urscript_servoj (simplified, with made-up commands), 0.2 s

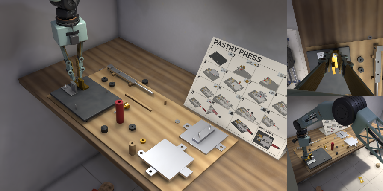R joints -10 60 67 0 53 -64, 1005 178 78, 0 0 -100, 96 -27 0, 18. Torso joints 153. Base. Camera 382 -864 844, 56 57 -60, 71 -70 0
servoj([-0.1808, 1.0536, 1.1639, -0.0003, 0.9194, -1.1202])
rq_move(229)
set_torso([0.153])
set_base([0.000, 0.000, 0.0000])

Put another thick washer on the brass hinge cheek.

servoj([-0.1810, 1.0561, 1.1645, -0.0008, 0.9164, -1.1198])
rq_move(238)
